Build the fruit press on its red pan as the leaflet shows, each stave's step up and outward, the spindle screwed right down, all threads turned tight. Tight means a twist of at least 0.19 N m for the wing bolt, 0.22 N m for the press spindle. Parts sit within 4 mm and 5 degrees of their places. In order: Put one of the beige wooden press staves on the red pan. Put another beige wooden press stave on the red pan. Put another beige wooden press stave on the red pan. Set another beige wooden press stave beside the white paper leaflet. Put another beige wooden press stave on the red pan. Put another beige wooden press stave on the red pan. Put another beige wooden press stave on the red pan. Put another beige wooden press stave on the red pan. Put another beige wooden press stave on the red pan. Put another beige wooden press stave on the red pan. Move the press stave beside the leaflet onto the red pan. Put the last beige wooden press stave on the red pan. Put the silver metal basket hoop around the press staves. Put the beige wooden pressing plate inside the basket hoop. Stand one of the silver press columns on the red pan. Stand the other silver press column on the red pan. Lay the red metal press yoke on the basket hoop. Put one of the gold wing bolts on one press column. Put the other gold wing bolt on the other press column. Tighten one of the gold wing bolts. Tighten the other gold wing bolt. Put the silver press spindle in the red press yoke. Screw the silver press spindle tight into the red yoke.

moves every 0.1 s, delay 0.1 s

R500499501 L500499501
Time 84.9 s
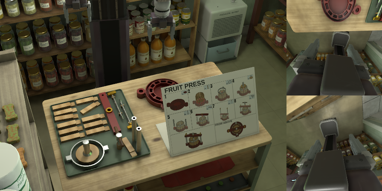C544 R420752639500600500401500487094e412633672 L517762617500600500401500488094e509649658

B504499502
B513496507
B525491514
B537487520
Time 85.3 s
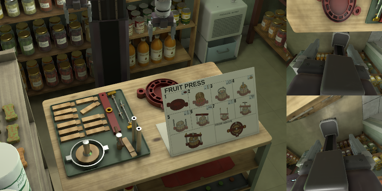C544 R421752636500600500401500486094e412633669 L518761616500600499401500487094e509649656

B546485525
B554483528
B557482530
B557482531
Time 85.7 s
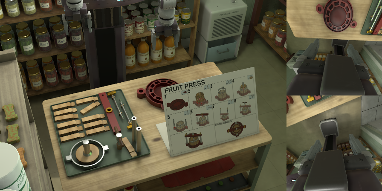C544 R423752612500600500402500479094e412633647 L522762598500600500402500479094e510649641

B554483529
B549484526
B539487521
B529491516
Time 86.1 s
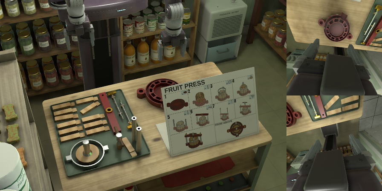C544 R429752586500600501404500471094e414633621 L528762581500600500404500471094e512649623

B516495509
R500498505
hold
hold
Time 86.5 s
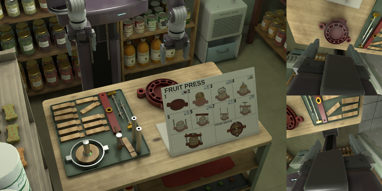C544 R430752580500600500405500468094e415633612 L530762578500600500405500469094e513649617

hold
hold
hold
hold
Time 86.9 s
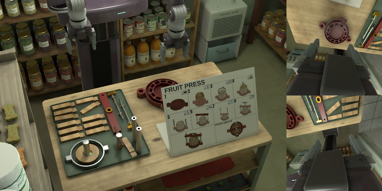C544 R430752581500600500405500468094e416633612 L530762578500600500405500469094e514649617

hold
hold
R499501502 L499501502
R500507500e501508499 L500507500e500509499
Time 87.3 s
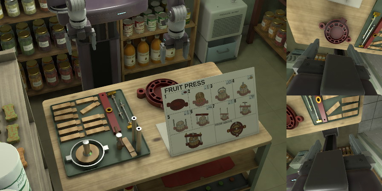C544 R430752581500600500405500468094e416633612 L530762578500600500405500469094e514649617

R500515499e500517500 L500515499e500517500
R500522500e500523499 L500522500e500522500
R499526501e502524496 L499526501e501525498
R499525502e502524496 L499525502e501524498
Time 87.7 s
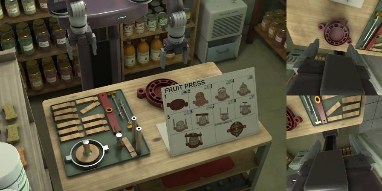C544 R431760580500600500405500468094e416639611 L530770578500600500405500469094e514655616

R499522502e501522499 L499522502e500522499
R500519501e500521501 L499519502e500521500
R500516501e498519503 L500516501e499519502
R499510501e497514505 L500509500e499514503
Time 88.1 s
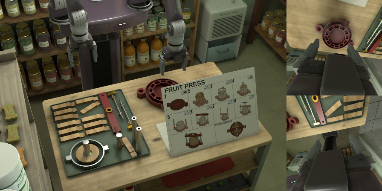C544 R430770581500600500405500468094e416649610 L530779578500600500405500469094e514665616

R499503501
L499499501
hold
hold
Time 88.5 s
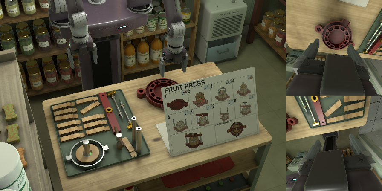C544 R430771581500600500405500468094e416652612 L530781578500600500405500469094e514668617

hold
R500507497500506500460
R500517492500514500460
R501530485500525500460
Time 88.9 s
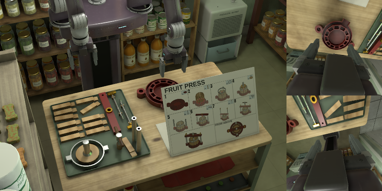C544 R430773580500600500403500474077e416653610 L530781578500600500405500469094e514668617

R502542478499534500470
R502552472499542500500
R502556470499546500500
R501554472499544500500
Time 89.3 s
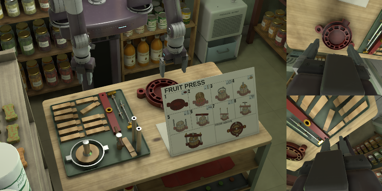C544 R431793569499600501404499527032e422666593 L530781578500600500405500469094e514669617

R501547475499539499500
R501534482498529499500
R500521489498519500500
R500510495499509500500
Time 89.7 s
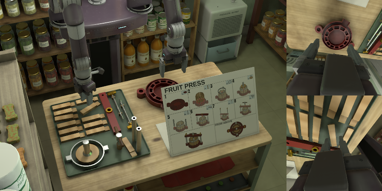C544 R432811560500600501428499570032e425685578 L530781578500600500405500469094e514668617

hold
hold
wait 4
R500498501
hold
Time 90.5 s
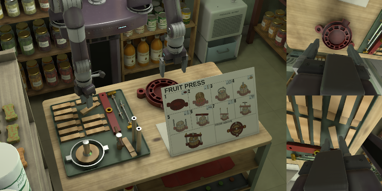C544 R432813559500600500432500573032e425687577 L530781578500600500405500469094e514668617

R499499501
hold
hold
R500506501
R500512501
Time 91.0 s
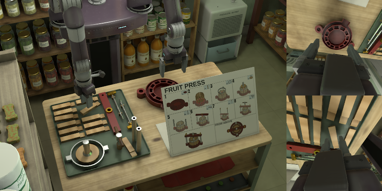C544 R432813559500600500432500573032e425687577 L530781578500600500405500469094e514668617

R500515500
R500515501
R500513501
R500511501
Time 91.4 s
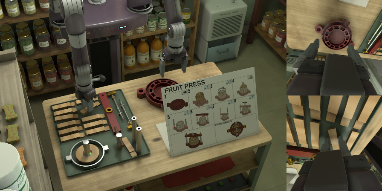C544 R432820559500600501432499573032e426693575 L530781578500600500405500469094e514668617

hold
R500501501499500500468
hold
hold
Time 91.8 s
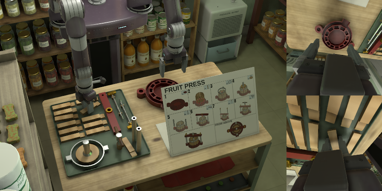C544 R432822559500600500432500573023e427695574 L530781578500600500405500469094e514668617

hold
L499499501500499500460
R499495500 L497499501500494502460
R499491500 L493499500499486504460
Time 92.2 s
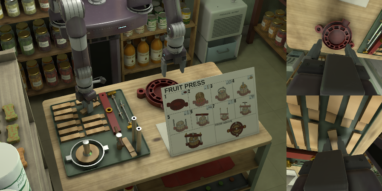C544 R432822559500600500432500573023e427695574 L529781578500600500405500468062e514668617

R501487501500501499500 L488499499499474506471
R503484502501501498500 L483498498499464509500
R508484503502502496500 L479498497501456512500
R514486503503504493500 L477498497502451514500
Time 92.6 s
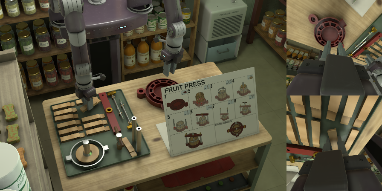C544 R433816559502600500433501574023e426691575 L524781577490599496428490432024e514668617

R522487504504507489500 L477498496504449515500
R529485505505508485500 L477497496506450516500
R535482505507509481500 L477497496509451517500
R540479505508511479500 L477497496511451518500
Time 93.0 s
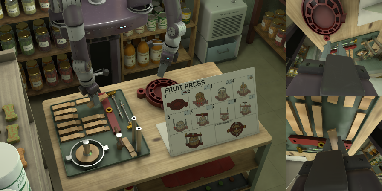C544 R443810561519598506441507581023e424688580 L514780575473596490495489401024e514668617

R543477506510511478500 L476497496513452519500
R543477506511511478500 L476497496515453520500
R539478505511510480500 L477497497517454521500
R534479505510508482500 L477497497519455521500
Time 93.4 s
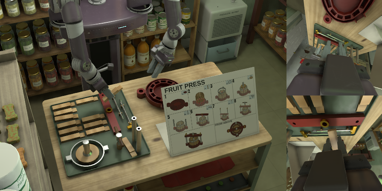C544 R461801563549586513458510590023e422688584 L504779573456588484561516422024e515670616

R528483505509507485500 L477497496521457522500
R522486504507505488500 L477497496522459522500
R516490503506504492500 L479497497522463521500
R510494503504502495500 L482496498521468519500
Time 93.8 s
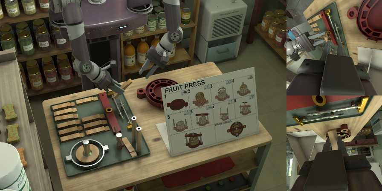C544 R473794564566574517468507594023e423689584 L495778571441578478581556482024e516672614

R504497502502501497500 L486497499516477515500
L491498499510486510500
L496499500504493505500
hold
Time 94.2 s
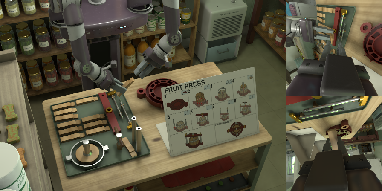C544 R475793564568571518470505595023e423690583 L490778570434571475569570518024e517674612

hold
R500499501 L499499501
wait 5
L499498502
hold
